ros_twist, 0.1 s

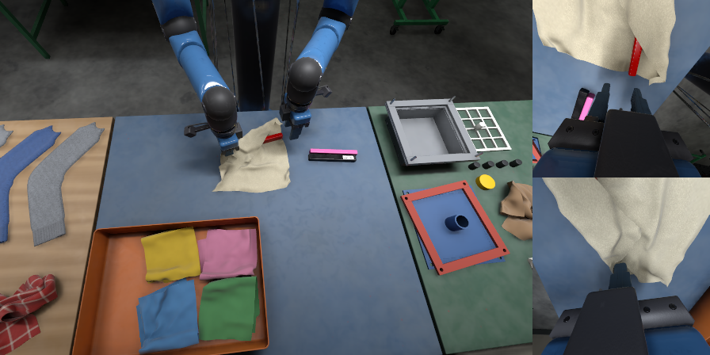R 375 -73 41, 0 0 -100, 93 37 0, 0. L 303 126 66, 0 1 -100, -96 -27 0, 40. Base. Camera 738 10 704, -39 5 -92, 0 100 6

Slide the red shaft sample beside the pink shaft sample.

right_twist: {linear: {x: -0.018, y: -0.003, z: -0.042}, angular: {x: 0.00, y: 0.00, z: 0.00}}
right_gripper: {position: 0.000}
left_twist: {linear: {x: -0.013, y: -0.120, z: -0.045}, angular: {x: 0.02, y: -0.02, z: 0.07}}
left_gripper: {position: 0.036}
cmd_vel: {linear: {x: 0.000, y: 0.000}, angular: {z: 0.00}}
